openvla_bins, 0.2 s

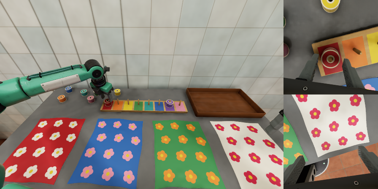R 456 116 355, 0 78 63, 98 13 -15, 110. L -205 21 697, 6 65 76, 90 30 -33, 50. Base. Head 11 39. Camera 526, 0 -77 -63

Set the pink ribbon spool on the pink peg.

128 128 128 128 128 128 255 128 118 119 128 128 128 115 128 128 128 128 128
